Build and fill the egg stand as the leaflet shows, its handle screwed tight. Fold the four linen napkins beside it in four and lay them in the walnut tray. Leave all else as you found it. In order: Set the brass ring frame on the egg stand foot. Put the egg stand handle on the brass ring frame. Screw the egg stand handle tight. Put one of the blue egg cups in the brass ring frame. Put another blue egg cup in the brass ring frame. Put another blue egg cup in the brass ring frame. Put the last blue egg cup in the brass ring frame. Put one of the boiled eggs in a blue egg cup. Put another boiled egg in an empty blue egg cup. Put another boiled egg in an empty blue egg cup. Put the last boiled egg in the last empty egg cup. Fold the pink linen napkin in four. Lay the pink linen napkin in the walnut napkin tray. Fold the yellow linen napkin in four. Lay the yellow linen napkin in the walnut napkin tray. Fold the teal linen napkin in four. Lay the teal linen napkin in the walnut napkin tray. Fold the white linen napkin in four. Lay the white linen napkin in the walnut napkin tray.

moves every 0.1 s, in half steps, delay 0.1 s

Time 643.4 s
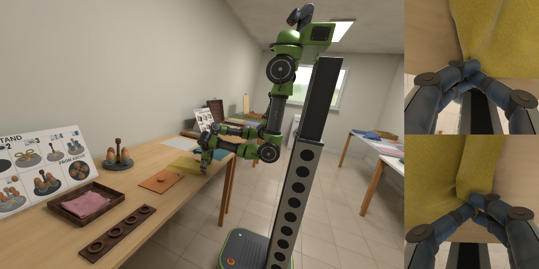C515 R530635561500600500532500595000t500495645i512505648m488506646e622573572 L522635520500600500531500595000t500503644i512501646m488496646e596574468

R499508502
L499504502
hold
hold
hold
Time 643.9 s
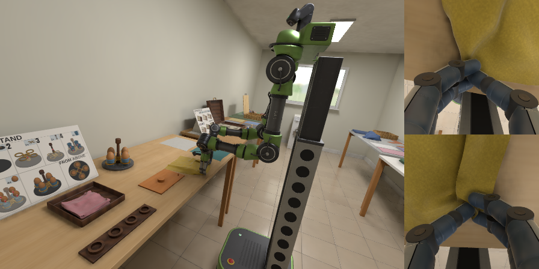C515 R530637562500600500532500595000t500495645i512505648m488506646e621573572 L521637520500600500531500595000t500503644i512501646m488496646e595574469

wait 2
R502500501 L501500498
R503502502 L501502496
R502504504 L500504493
R504506505 L499504490497500501500
R504506505503500499500 L499506490
R502504504
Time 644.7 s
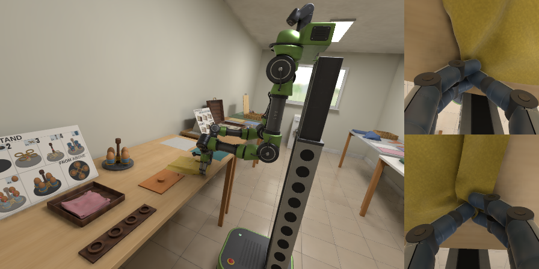C515 R530638562500600500532500595000t500495645i512505648m488506646e621573572 L521638519500600500531500595000t500503644i512501646m488496646e595574469

R502506504 L501504496i500515491m500517491
Rt500517491i500485492m500487494 L501502496t500487492i500508494m500511494
R502504504498500499500t500505497i500495497m500495498 Lt500497498i500498498m500502498
R504504505t500490500i500509499m500508500 L499502494502500501500t500511502i500487501m500490501
R504504508t500495500i500504499m500503500 L499502494t500507502i500490502m500494501
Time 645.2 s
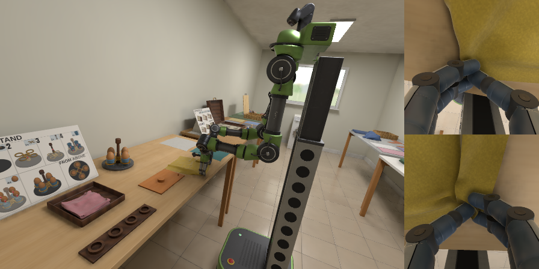C515 R530638563500600501532499595000t500495645i512505647m488506646e621573572 L521638518500600499531501595000t500504643i512500645m488496646e594574469

R506504506499500502500t500486500i500514499m500511500 L498502492503500499500t500517503i500482502m500486501
R506502506t500491501i500510500m500507501 L501502491t500512503i500487502m500491501
R506502506t500485501i500516500m500514501 L501502491t500519502i500481501m500485500
R504502508t500488501i500507501 L500504493i500487501m500495500
R504502508498500499500t500486501i500506501m500515501 L500504493t500518501i500493500m500495500
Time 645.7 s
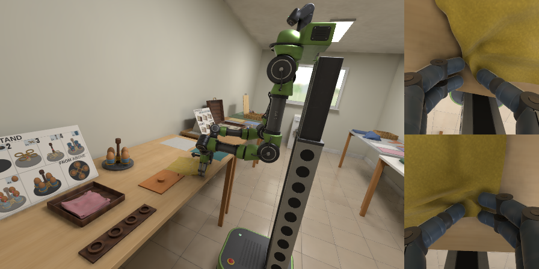C515 R531638564500600500532500595016t500482645i512517646m488515646e622573573 L520638517500600501531499595017t500516645i512482647m488482647e595574469

R504502508t500487500i500504501m500514500 L500504493t500516501m500497500
R504502508t500490500i500504501m500513500 L500504493t500514500m500496500
R504502508t500493500i500508501m500512500 L502504494t500512500i500497500m500495500
R506502506t500498500i500502501m500506500 L502504494t500508500
R506502506t500502500i500499500m500500501 L500504493i500494500m500494500
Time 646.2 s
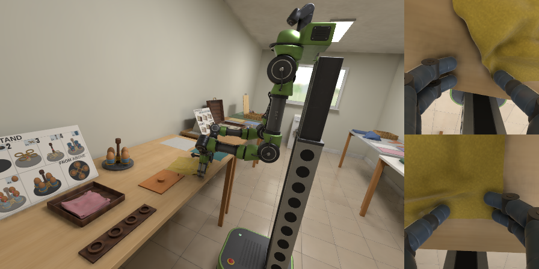C515 R531638566500600499532501595044t500466645i512522646m488532646e622573573 L520638516500600501531499595043t500536645i512475646m488476646e595574469

R506502506t500501500i500501500m500500501 L500502493t500501500m500494500
R504502508t500502500i500501500m500499500 L501502491t500499501i500495500m500494500
R504502508i500503500 L500502493t500496501i500496500
R504502508t500499500i500508501m500502501 Lt500494501
R504502508t500497500i500512501m500504501 L501504496t500493500i500501500m500501500
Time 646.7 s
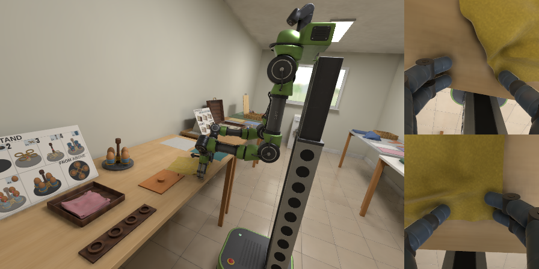C515 R532638567500600499531501595043t500467645i512522646m488531646e622573573 L519638514500600501531499595053t500539645i512469646m488469646e595574469

R504502508i500512501 Lt500492500
R504502508t500495500i500514500m500507500 Lt500493500m500502500
R506502506t500497500i500512500m500506500 Lt500493500
R506502506t500495500i500515500m500510500 Lt500494500i500501500
R504502508i500513500m500508501 Lt500494500
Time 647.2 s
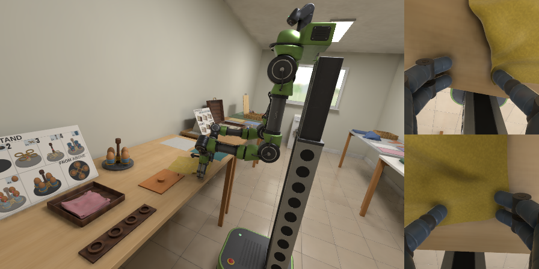C515 R532638569500600499532501595055t500462645i512534646m488536646e622573573 L519638514500600501531499595046t500533646i512470646m488470646e595574469

R504502508t500495500i500514500m500510501 Lt500494499
R504502508m500509501
R504502508i500501500
Ri500494500m500510500 Lt500495500
Ri500492500
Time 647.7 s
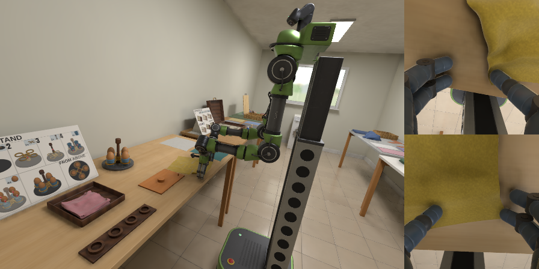C515 R533638570500600499532501595070t500457645i512550646m488540646e623573573 L519638514501600501531499595042t500530645i512471646m488471646e595574469

Rm500506500 Lt500497500
Rm500503500 Lt500499500
Ri500498501m500501501 Lt500501500
Rm500500501
Rm500499501 Lt500502500
Rm500498500 Lt500502501
Rm500497500 Lt500503501
Ri500498500m500496500 L503500499
L503498499t500504501
Rm500496500 L503494499t500505501i500499500m500499500
